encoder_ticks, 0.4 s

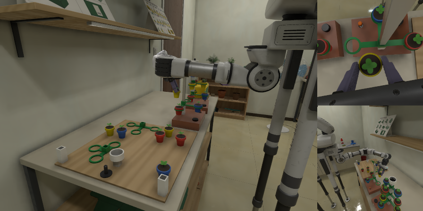R joints -11 93 87 82 62 98 97, 653 -310 191, -42 -6 -91, -15 99 1, 49. Torso joints 643. Base. Camera 329 758 434, 37 -88 -30, -92 -39 1
1925,3111,3032,2984,2757,3163,3151,49,643,0,0,2048

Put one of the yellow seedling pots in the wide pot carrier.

2013,3098,3042,3001,2768,3141,3130,47,643,0,0,2048
